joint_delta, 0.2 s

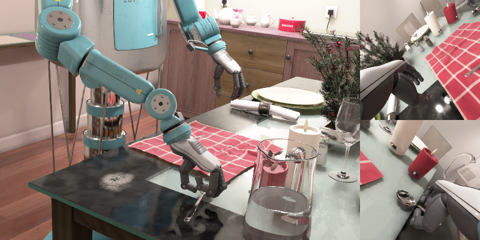R joints 48 36 -68 62 39 -32 33, 571 -287 11, 0 0 -100, 99 11 0, 10, tips 18 29 106, 18 65 108, 6 43 74. L joints -1 40 -34 133 1 -78 51, 342 200 113, 0 -1 -100, -100 0 0, 38, tips 15 -20 124, 21 -73 126, 4 -73 125. Torso joints 369. Base. Camera 1064 -1104 490, -54 79 -30, 81 58 6

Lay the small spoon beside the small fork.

R497491499482501512494501t500499500i500500500m500500500 L500500500500500500500499t500500500i500500500m500500500 B500500500
